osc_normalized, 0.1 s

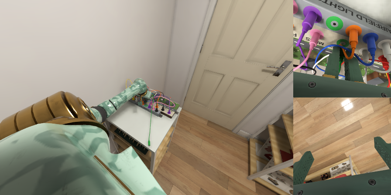R 294 -398 420, 0 0 -100, 0 100 0, 110. L 476 534 59, 38 21 -90, -45 89 2, 11. Base. Head 50 42. Camera 94 64 621, 48 57 -67, 77 -64 0

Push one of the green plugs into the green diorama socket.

[0.000, 0.000, 0.000, 0.000, 0.000, 0.000, -1.00, -0.004, -0.005, -0.025, 0.000, 0.000, 0.000, 1.00, 0.000, 0.000, 0.000, 0.000, 0.000]
